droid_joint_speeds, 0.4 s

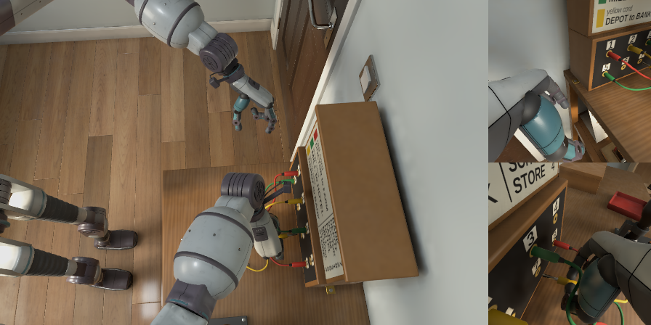R joints 91 19 -102 86 -127 93 -16, 758 -25 49, 31 18 -93, 11 -98 -16, 0, tips 24 42 134, 29 68 137, 9 56 78. L joints 67 68 -75 100 77 -31 36, 684 310 73, -4 -46 -89, -100 7 0, 47, tips 22 -12 153, 21 -104 154, 9 -54 93. Torso joints 546. Base. Camera 649 -205 1078, 1 37 -93, 100 3 2

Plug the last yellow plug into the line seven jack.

[-0.01, -0.06, 0.02, -0.13, 0.03, 0.00, -0.02, 1.00, -0.001, -0.004, 0.002, -0.001, 0.005, 0.004, 0.000, 0.000, 0.000, 0.00, 0.00, 0.00, 0.00, 0.00, 0.00, 0.00, 0.61, 0.000, 0.000, 0.000, 0.000, 0.000, 0.000, 0.000, 0.000, 0.000, 0.000, 0.000, 0.000, 0.000]
